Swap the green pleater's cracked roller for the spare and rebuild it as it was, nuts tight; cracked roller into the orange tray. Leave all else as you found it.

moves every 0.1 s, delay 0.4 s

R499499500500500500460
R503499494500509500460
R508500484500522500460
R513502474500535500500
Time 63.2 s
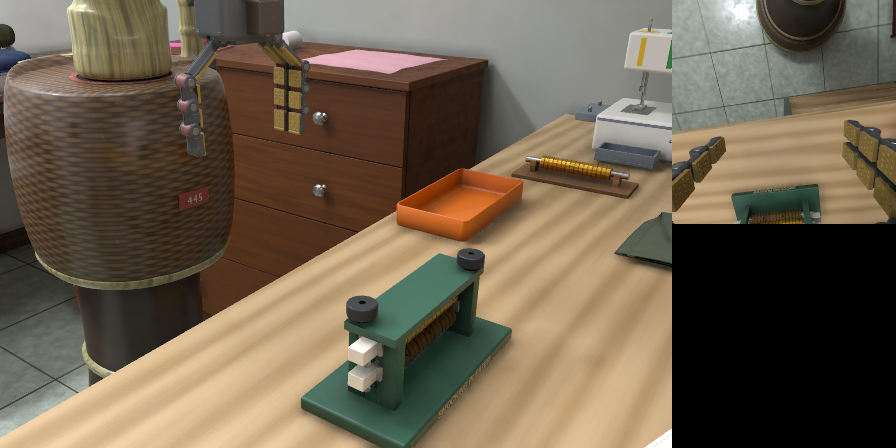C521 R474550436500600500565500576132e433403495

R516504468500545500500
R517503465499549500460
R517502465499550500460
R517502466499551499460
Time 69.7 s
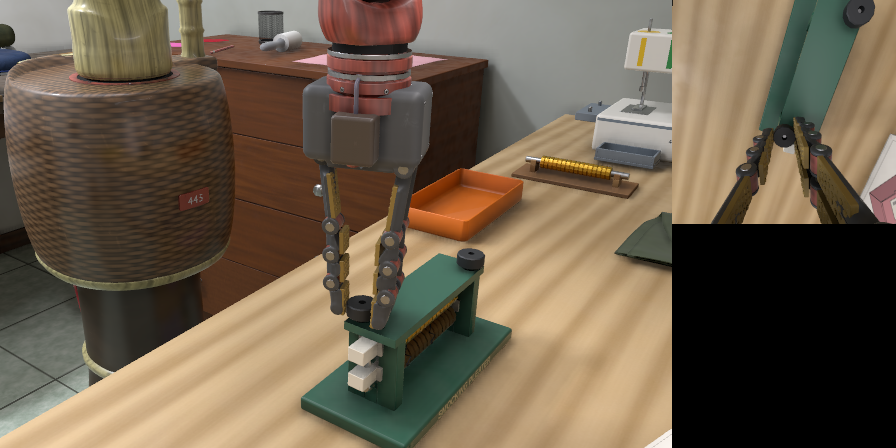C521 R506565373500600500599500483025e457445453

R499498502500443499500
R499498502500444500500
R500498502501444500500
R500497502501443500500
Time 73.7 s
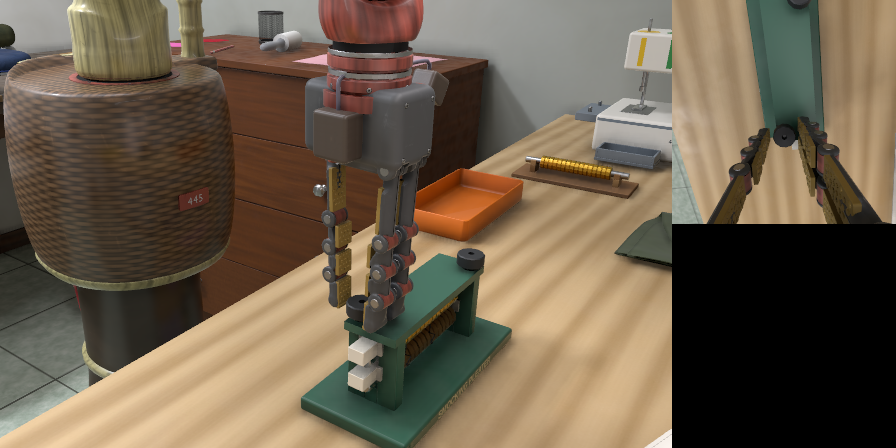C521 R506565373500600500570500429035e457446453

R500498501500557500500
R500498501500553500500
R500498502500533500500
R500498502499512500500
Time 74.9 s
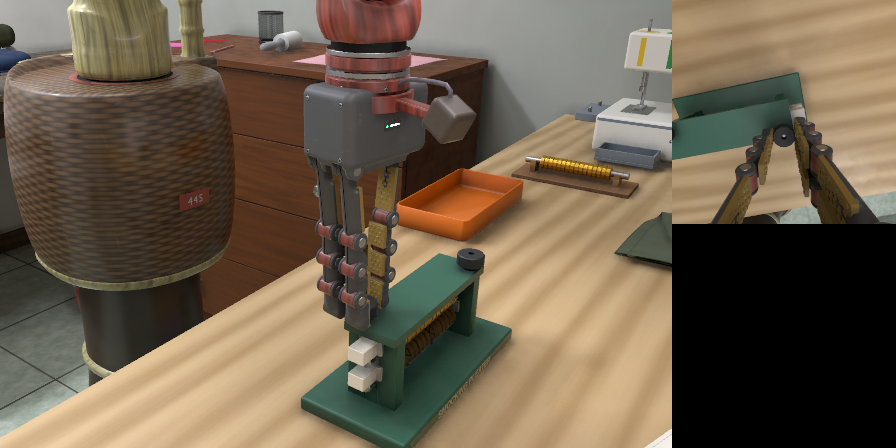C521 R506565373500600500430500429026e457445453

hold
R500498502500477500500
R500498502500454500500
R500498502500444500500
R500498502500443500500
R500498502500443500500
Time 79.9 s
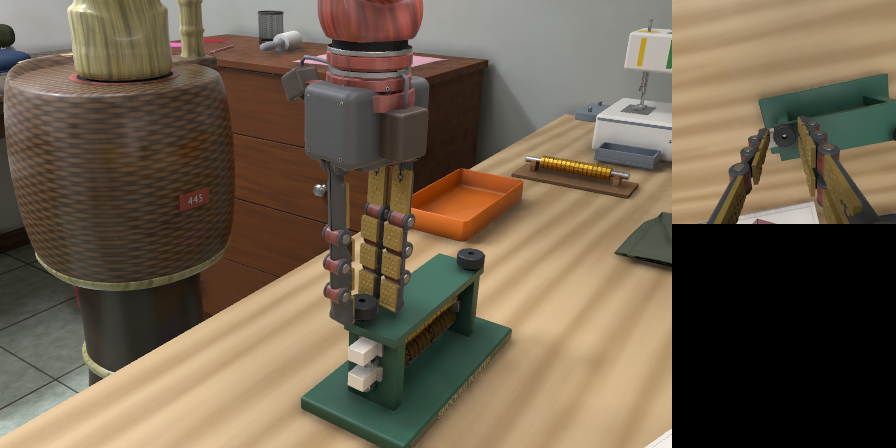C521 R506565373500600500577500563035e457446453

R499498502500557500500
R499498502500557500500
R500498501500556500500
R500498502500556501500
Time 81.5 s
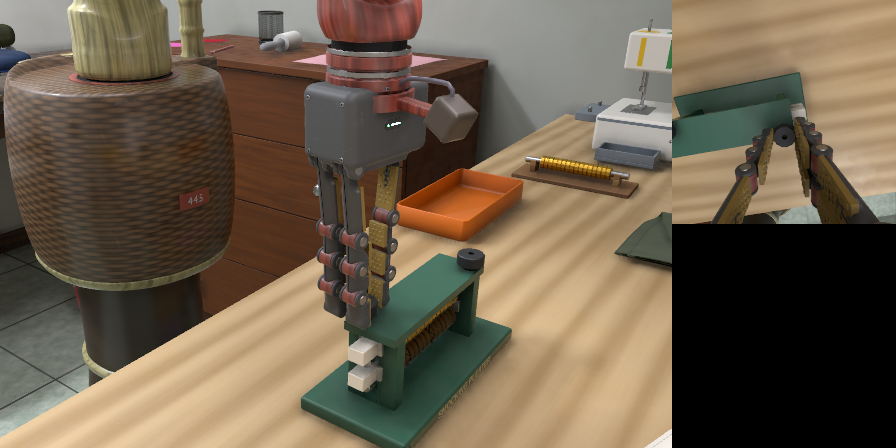C521 R506565373500600500431501428026e457445453

R499498501500453500500
R499498501500444500500
R499498501500443500500
R499498501500443500500
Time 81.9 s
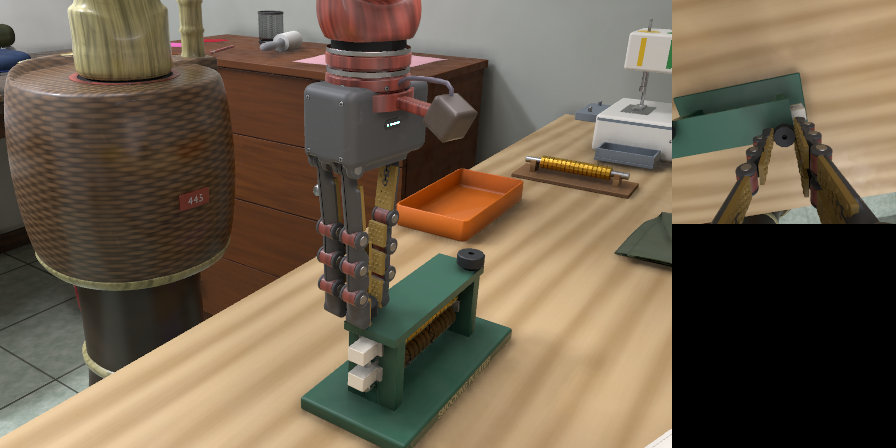C521 R506565373501600500431500428025e457445453

R499498501500443500500
R500497501500444500500
R500497501500444500500
R500497501500444500500
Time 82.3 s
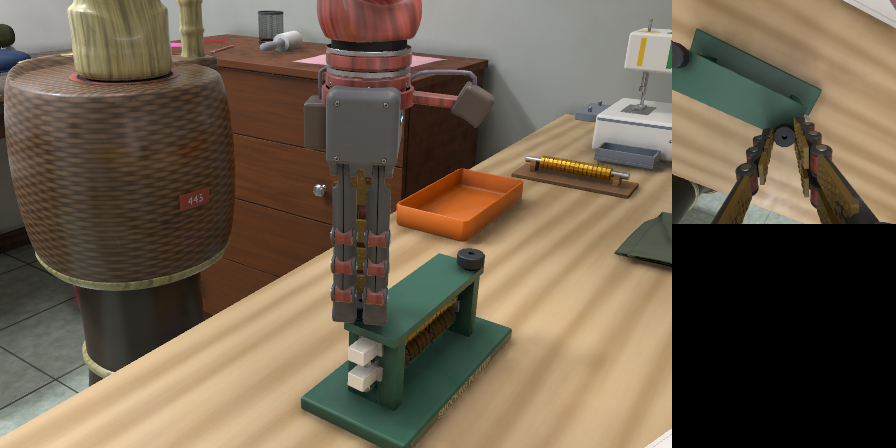C521 R506565374500600500498500400025e457445453

R500497501500443499500
R500497501500443499500
R500497502500444500500
R500497502500444500500
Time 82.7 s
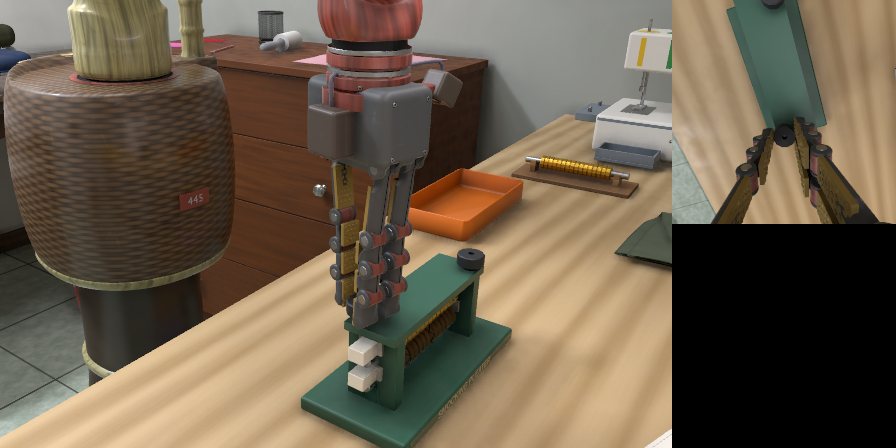C521 R506565373500600500572500431025e457445453

R500497502500443500500
R500497502500443500500
R499497502500444500500
R499497502501444499500
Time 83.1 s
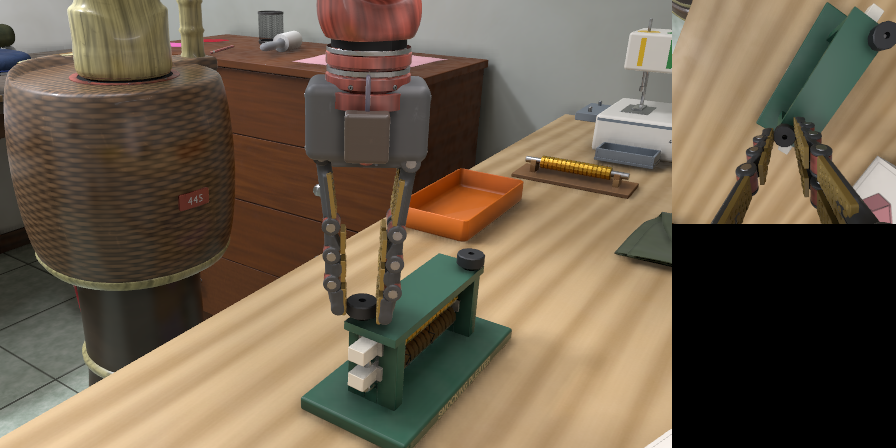C521 R506564373500600500600500507025e457445453

R499497502501444500500
R499497502500443500500
R499497502500443500500
R499497502500444500500
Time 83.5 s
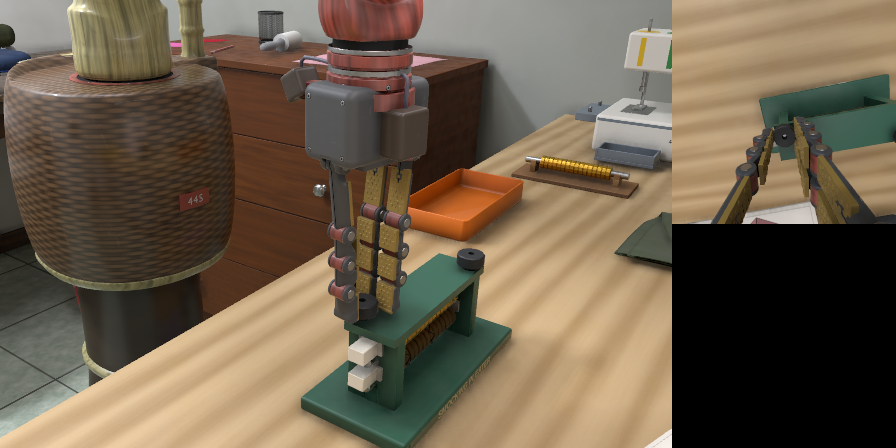C521 R506564373500600499562501579025e457445453

R499497502500444500500
R499497502500443500500
R499497502500443500500
R499497502500444500500
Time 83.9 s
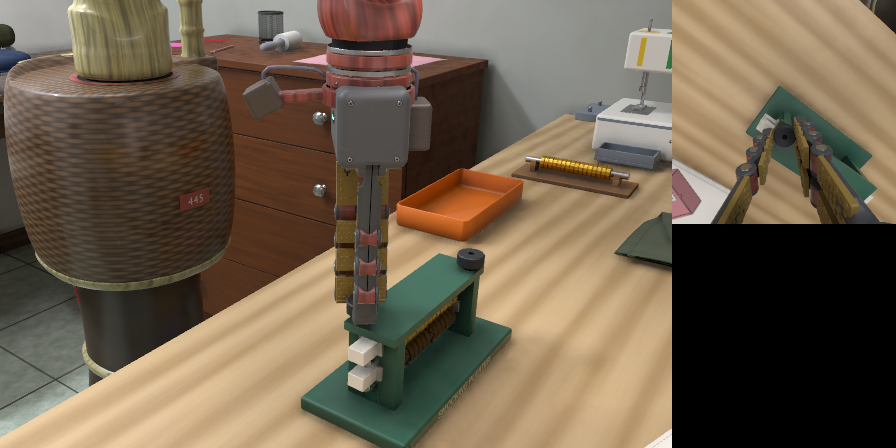C521 R507564373500600500483500599025e457445453

R499497502500444500500
R499497502500444500500
R499497502500447500510
R499497501500464500500
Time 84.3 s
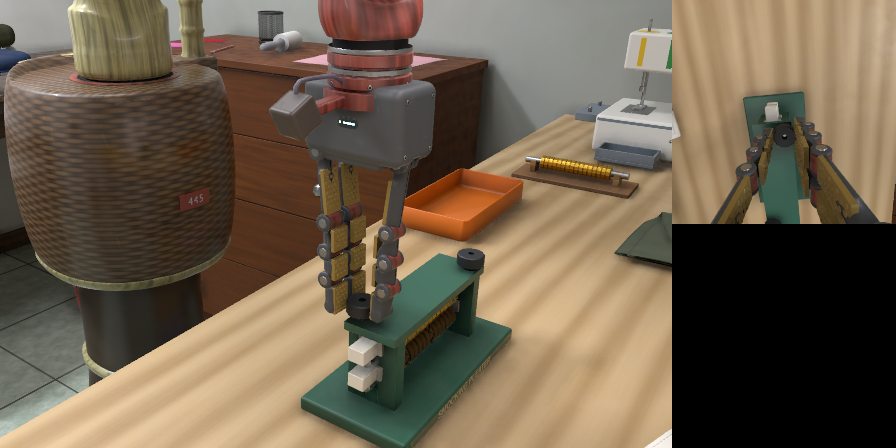C521 R507564373500600500416500553025e457445453

R499497501500488500500
R499497501500519500500
R499497501500543500500
R499498501500555500500
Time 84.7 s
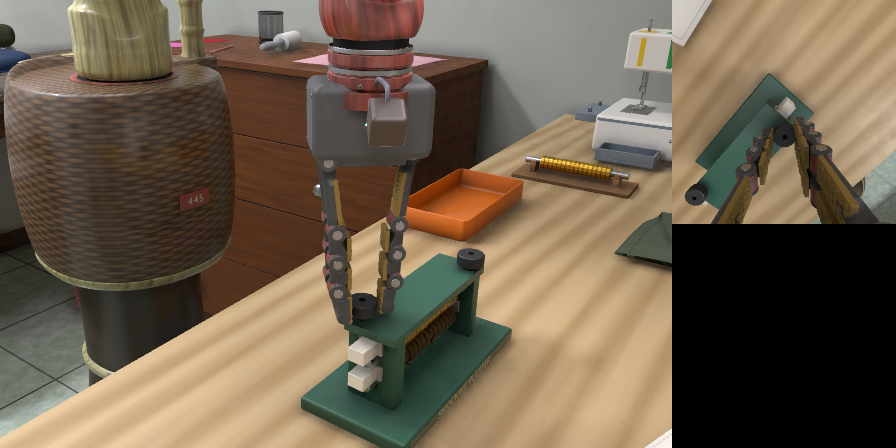C521 R507564373500600500403500476025e457445453

R500499502500557500500
R500499502500557500500
R500499502500557500500
R499498501500557501500
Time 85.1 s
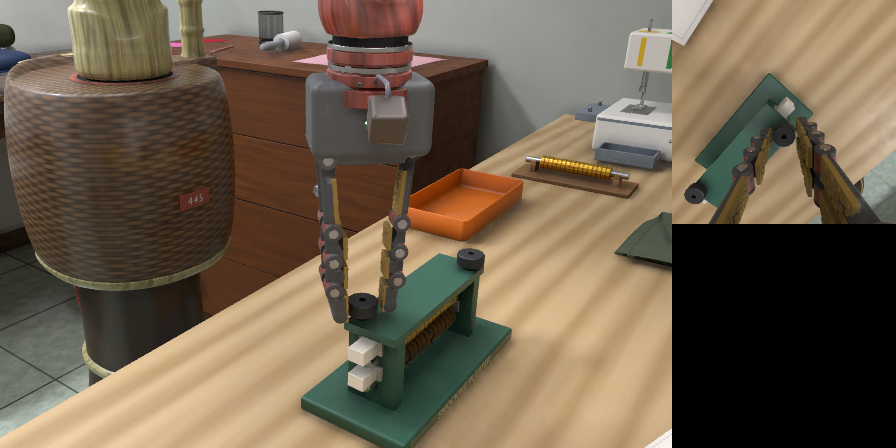C521 R506564373500600500400500494034e457445453

R499498501500556501500
R500498501500556500500
R500498502500557500500
R500498502500557500500
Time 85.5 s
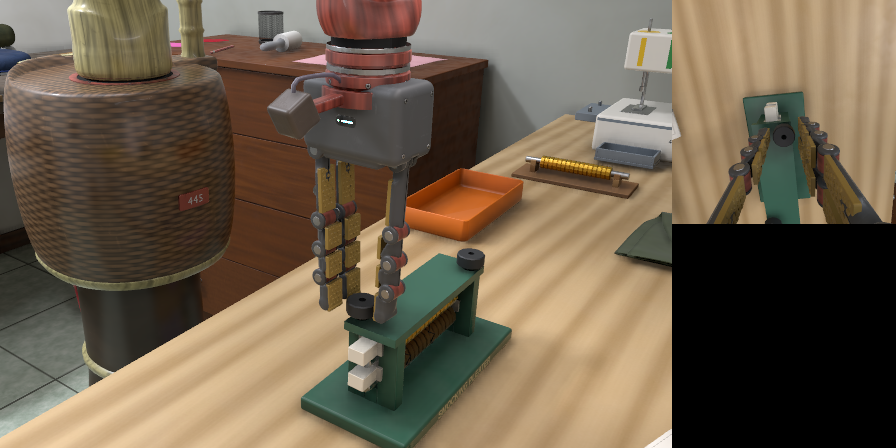C521 R506564373501600500429500570035e457445453

R500498502499556501500
R499498502500556501500
R500498502500557500500
R499499501500557500500
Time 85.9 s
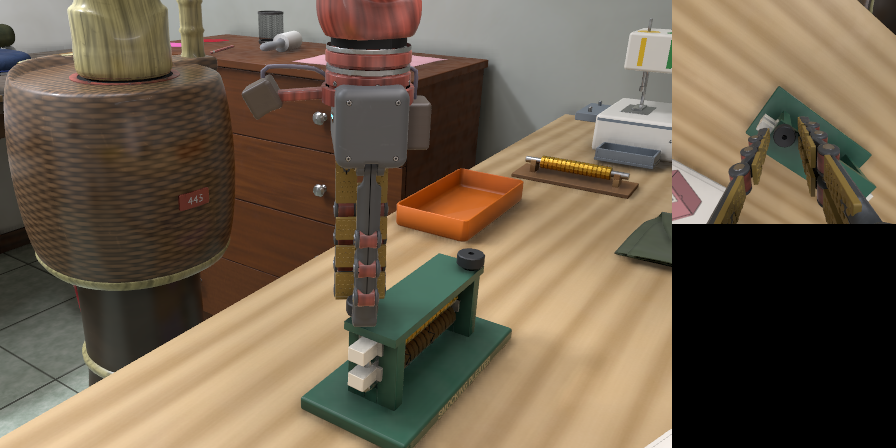C521 R506564373500600500505500600035e457445453

R499498501500557500500
R499498501500557500500
R500498502499556500500
R500498502500556501500
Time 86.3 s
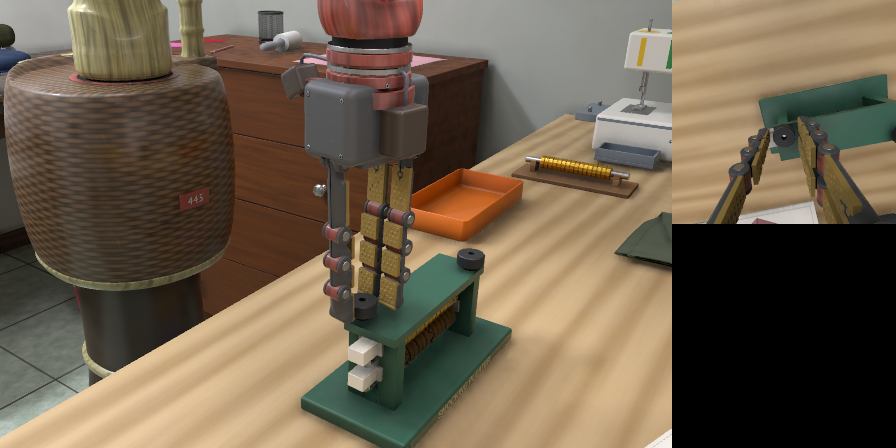C521 R506564373500600500577500564035e457445453

R500498502500557500500
R500498502500557500500
R500498502500557500500
R500498502500557500500
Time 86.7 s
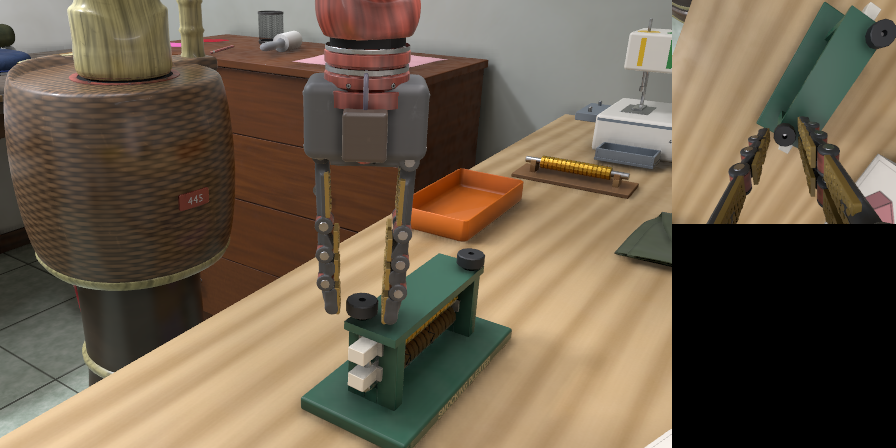C521 R506564373500600500599500485035e457445453

R500498501500556501500
R499498501500556501500
R500498502499557500486
R500498502499557500500
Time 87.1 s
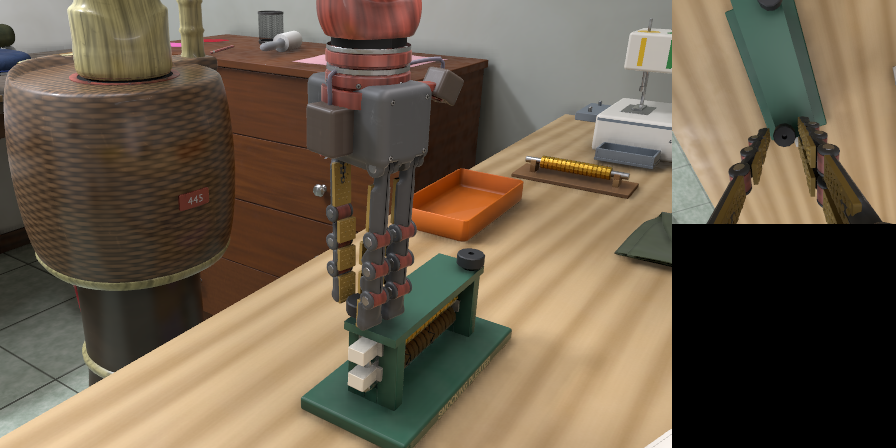C521 R506564373500600500555500416035e457445453

R500497502500553500500
R500498501500533500500
R500499501500512500500
hold
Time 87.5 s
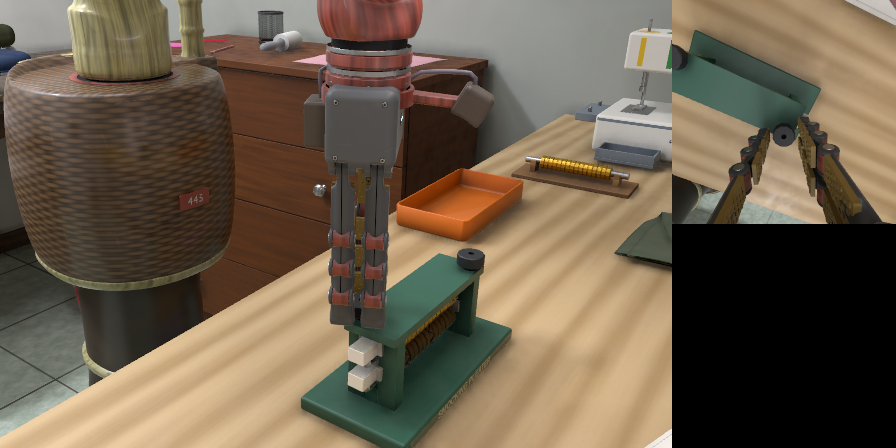C521 R506564373500600500475500403035e457445453

hold
hold
R499498502499500500493
R499498502500500500504
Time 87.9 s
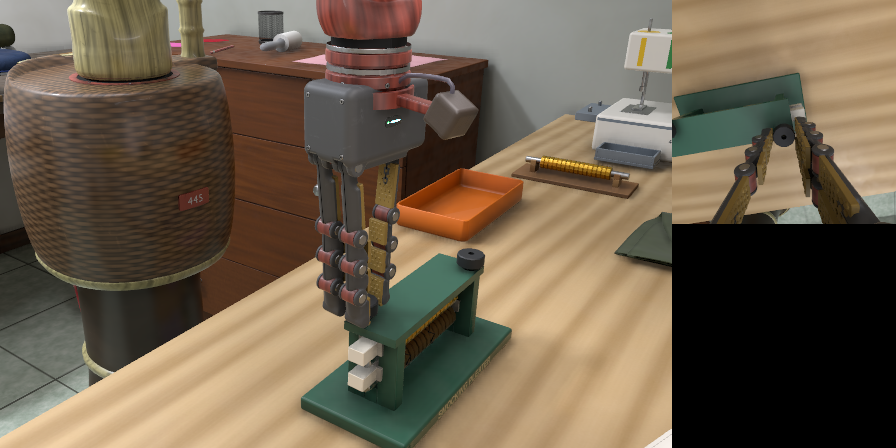C521 R506564373500600500431501428026e457445453

hold
R499498502500500501500
hold
hold
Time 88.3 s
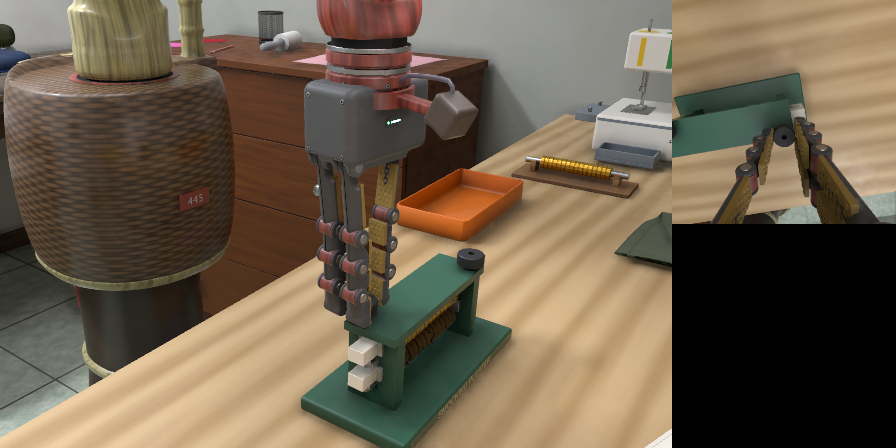C521 R506564373501600500431500428026e457445453

R499498502500477500500
R499498502500454500500
R499498502500444500500
R499498502500443500500
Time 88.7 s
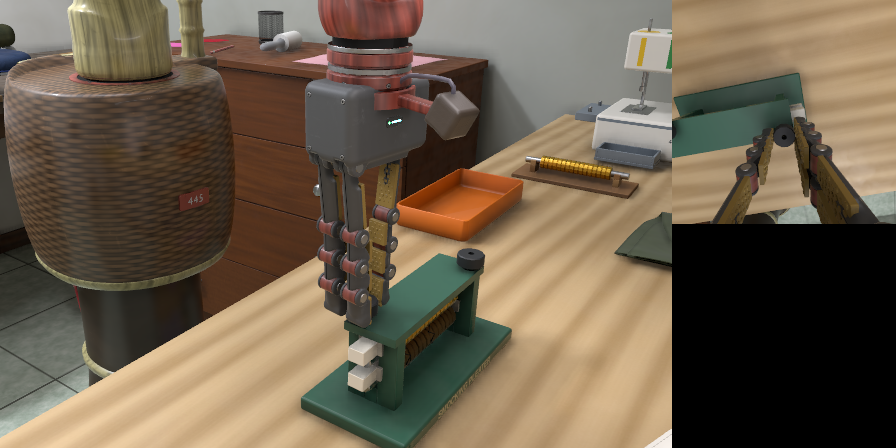C521 R506564373500600500431500428025e457445453

R499498502500443500500
R499498502500443499500
R499498502500443499500
R499498501500443500500
